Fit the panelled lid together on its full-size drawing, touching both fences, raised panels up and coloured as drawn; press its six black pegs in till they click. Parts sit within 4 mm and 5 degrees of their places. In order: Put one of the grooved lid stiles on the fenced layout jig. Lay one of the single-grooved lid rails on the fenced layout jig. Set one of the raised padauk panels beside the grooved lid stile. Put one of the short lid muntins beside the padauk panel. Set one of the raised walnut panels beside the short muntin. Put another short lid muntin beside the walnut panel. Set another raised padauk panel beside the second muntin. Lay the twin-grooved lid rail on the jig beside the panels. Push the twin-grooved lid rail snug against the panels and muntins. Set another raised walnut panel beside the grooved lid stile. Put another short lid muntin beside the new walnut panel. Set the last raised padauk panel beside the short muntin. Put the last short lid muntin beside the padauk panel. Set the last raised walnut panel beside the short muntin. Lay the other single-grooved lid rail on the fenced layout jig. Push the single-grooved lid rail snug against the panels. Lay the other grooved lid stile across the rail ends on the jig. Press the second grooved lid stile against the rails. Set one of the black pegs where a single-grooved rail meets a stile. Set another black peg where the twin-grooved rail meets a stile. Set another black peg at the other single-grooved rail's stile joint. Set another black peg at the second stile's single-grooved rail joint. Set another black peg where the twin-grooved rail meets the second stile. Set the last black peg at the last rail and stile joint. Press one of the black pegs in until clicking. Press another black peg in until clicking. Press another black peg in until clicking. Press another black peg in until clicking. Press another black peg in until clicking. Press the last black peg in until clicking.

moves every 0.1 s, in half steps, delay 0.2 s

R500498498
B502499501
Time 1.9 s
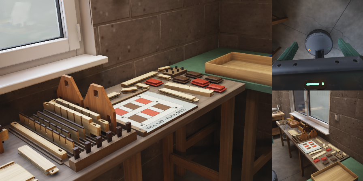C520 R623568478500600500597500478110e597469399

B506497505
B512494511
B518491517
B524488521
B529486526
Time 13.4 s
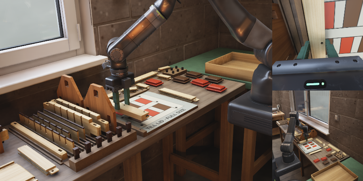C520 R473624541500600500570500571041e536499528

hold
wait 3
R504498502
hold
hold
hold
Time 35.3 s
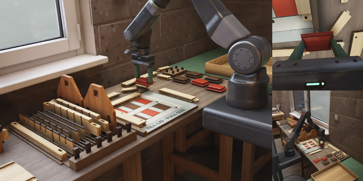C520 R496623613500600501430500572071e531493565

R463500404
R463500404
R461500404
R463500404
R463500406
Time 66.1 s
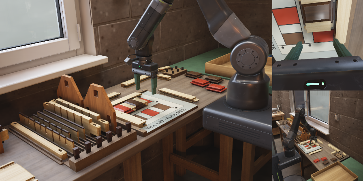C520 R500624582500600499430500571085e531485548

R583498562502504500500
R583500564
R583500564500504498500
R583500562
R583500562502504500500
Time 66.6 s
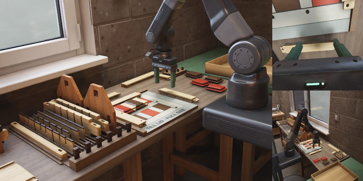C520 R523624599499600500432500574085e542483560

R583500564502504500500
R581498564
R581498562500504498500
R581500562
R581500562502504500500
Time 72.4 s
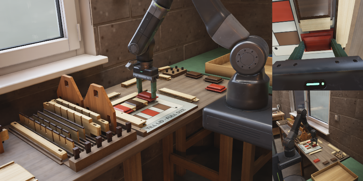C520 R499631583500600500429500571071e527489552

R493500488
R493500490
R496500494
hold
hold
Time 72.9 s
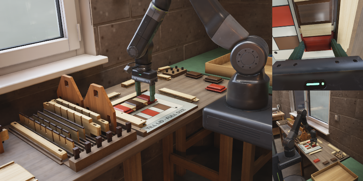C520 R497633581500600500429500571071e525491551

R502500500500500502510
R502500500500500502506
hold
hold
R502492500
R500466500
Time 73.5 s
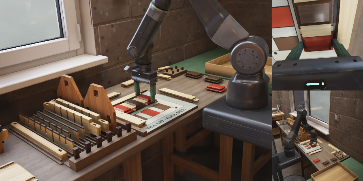C520 R497633581499600500429500571081e525491551

R492442500500500500470
R458446510
R423464520
R405478523
R403482523
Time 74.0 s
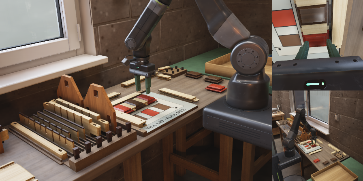C520 R493624582499600500429499571047e529487548

R403482523
R403482525
R403482525
R405482523
R419484520
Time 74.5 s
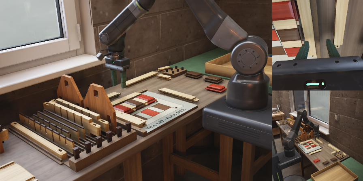C520 R467619589500600500429500571047e520495550

R437488515
R464492510
hold
hold
hold
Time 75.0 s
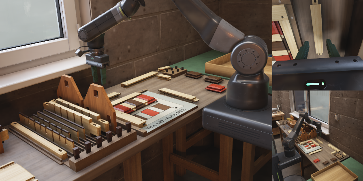C520 R447615594500600500429500571047e511504552

hold
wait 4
R504524500
R504550502
R502564502
R502566500
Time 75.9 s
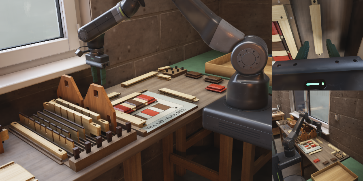C520 R447617594499600500429500571047e511505552

R504562500
R504552500
R502530500
hold
hold
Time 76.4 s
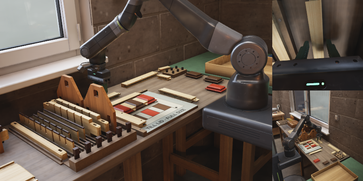C520 R447634594500600500429500571047e504514555

R504498500500500500476
R502498500
R502498500
hold
hold
hold
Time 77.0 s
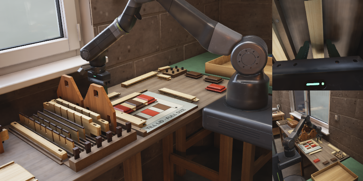C520 R447636594500600500429500571045e504515555

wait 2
R502466500
R508436496
R535434480
R564454463
R581476450
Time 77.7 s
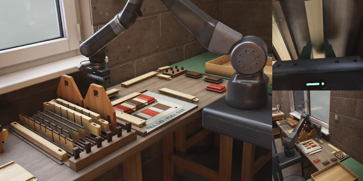C520 R448629594500600500429500571033e507510554

R589492445
R591500445
R591500443
R591502443
R591500443
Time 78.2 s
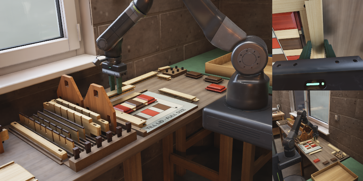C520 R468623581499600500429499571033e519495546

R591500443
R589500445
R578500454
R562500463
R535500478
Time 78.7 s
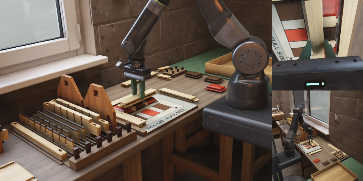C520 R492624566499600500429499571033e529485538

hold
R502500500
hold
R502500500
R502514500
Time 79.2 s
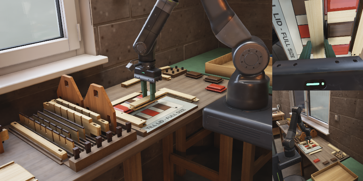C520 R500624560500600500429500571033e532482536

R502530500
R500538502
R500536500
R496520494
R491504488
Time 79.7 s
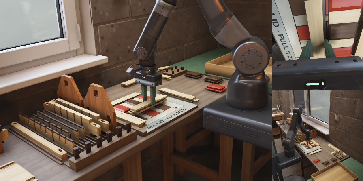C520 R500630560500600500429500571033e527486537

R489500487
R489500487
R489500487
R491500488
R496500492
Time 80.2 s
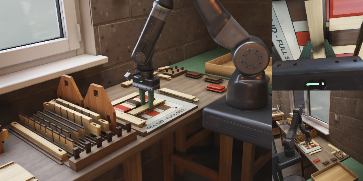C520 R498633558500600500429500571033e524488536

hold
hold
R500500498500500500510
R500500498500500500506
hold
hold
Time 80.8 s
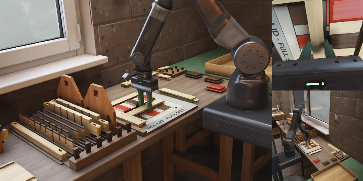C520 R497633557500600500429500571033e523488535

hold
hold
R502488500
R502472500
R514470491
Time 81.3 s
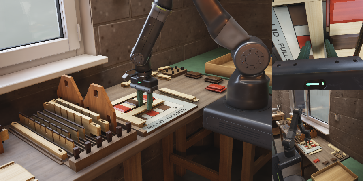C520 R496633556500600500429500571039e523488534

R533484474
R544496462
R546498458
R536510468
R519532485
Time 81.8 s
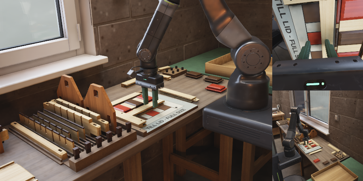C520 R503628550500600500429500571039e529484531

R500536502
R487520515
R483504519
R483498519
R481498519
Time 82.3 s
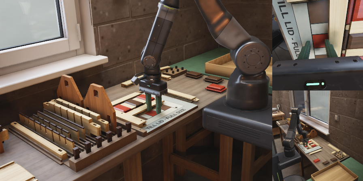C520 R504634549500600500429500571039e524487530

R481500521
R485500517
R492498508
hold
hold
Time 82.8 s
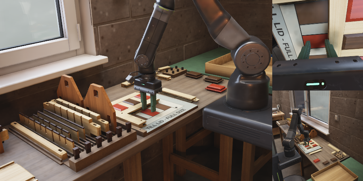C520 R500634554500600500429500571039e523488533

hold
R506500496
R510494491
R510466495
R512440507500500502540
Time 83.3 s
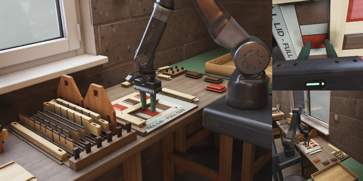C520 R500634553500600500429500571039e523488533

R536448534500500502540
R561472561500500500540
R572490576500500498538
R576496578
R576500578
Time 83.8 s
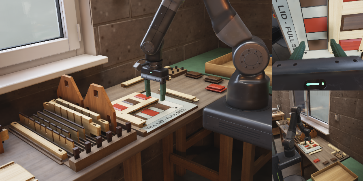C520 R509624562499600500429500571078e535480536

R576500580
R576500580
R576500580
R574500580
R574500580
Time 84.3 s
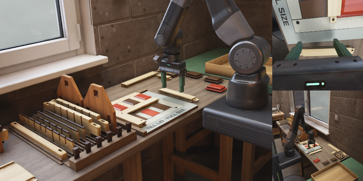C520 R530624583500600500429500571085e544479551

R574500580
R576500578
R576500578
R576500580
R574500580
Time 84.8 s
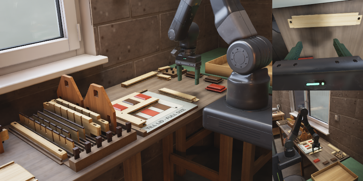C520 R550624604500600500429500571085e555480566

R574500580
R574500578
R574500578500502500500
R574500578
R572500576502500500500
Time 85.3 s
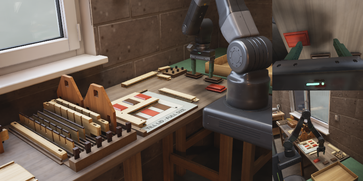C520 R570624626500600500429500571085e567484579

R563500565
R551500551
R528498529
R508498508
hold
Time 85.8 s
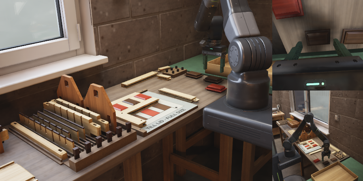C520 R587624644499600500430500571085e578490590

hold
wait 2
R498498496
hold
R498498496
hold
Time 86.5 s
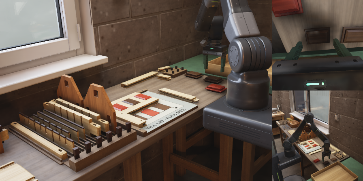C520 R587624644499600500430500571085e578490590

hold
R500522498
R500544498
R500554498
R498548498
R498528496
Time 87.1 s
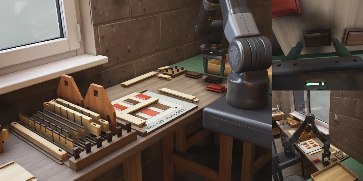C520 R587630644499600500430500571085e578493594

R500508496
hold
R500498498500500500476
hold
R500498498
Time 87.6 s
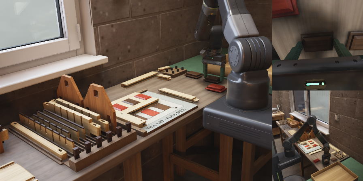C520 R587636644500600500430500571085e577497598

hold
hold
hold
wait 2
R500466498
R496436492
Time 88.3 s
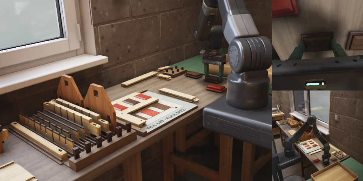C520 R586636644500600500430500571071e577497598

R476436469
R453456444
R438478429
R432492423
R432498421
